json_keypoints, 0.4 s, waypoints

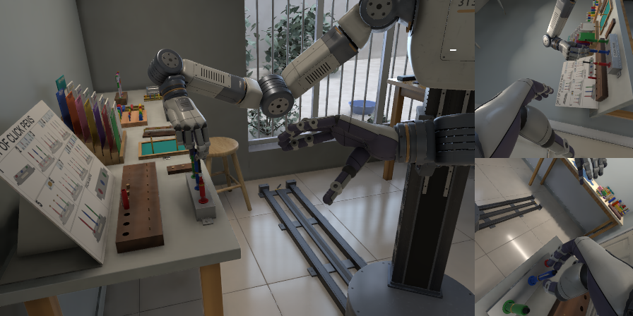R 383 -604 132, 0 0 -100, 58 81 0, 24, tips 15 27 125, 24 66 125, 7 66 125, -10 40 66, -22 39 60. L 563 -298 208, 48 -71 -52, 51 71 -49, 96, tips 15 12 123, 21 -106 124, 4 -106 125, -13 -107 122, -28 -104 102. Base. Camera 1085 -207 453, -85 -35 -39, -36 93 -4
{"right": {"points": [383.0, -603.2, 251.8, 370.4, -621.5, 131.9, 395.7, -585.9, 131.7], "thumb": [15.4, 27.4, 124.6], "index": [23.6, 65.7, 125.4], "middle": [6.5, 66.4, 124.8], "ring": [-10.2, 39.8, 66.1], "little": [-21.6, 38.7, 59.5]}, "left": {"points": [505.5, -213.4, 270.3, 593.1, -257.4, 179.9, 533.5, -339.3, 236.4], "thumb": [15.1, 12.0, 123.1], "index": [21.1, -105.7, 124.2], "middle": [4.0, -106.2, 125.3], "ring": [-12.5, -106.9, 121.5], "little": [-28.1, -104.4, 102.2]}, "base": [0.0, 0.0, 0.000]}

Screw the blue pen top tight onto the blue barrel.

{"right": {"points": [382.4, -603.7, 251.7, 373.3, -616.6, 131.8, 391.4, -591.4, 131.7], "thumb": [15.4, 34.9, 124.6], "index": [23.6, 58.5, 125.5], "middle": [6.5, 59.2, 125.4], "ring": [-10.3, 39.8, 66.2], "little": [-21.3, 38.8, 59.5]}, "left": {"points": [504.7, -214.6, 270.7, 592.3, -258.5, 180.3, 532.7, -340.4, 236.9]}, "base": [0.0, 0.1, 0.000]}
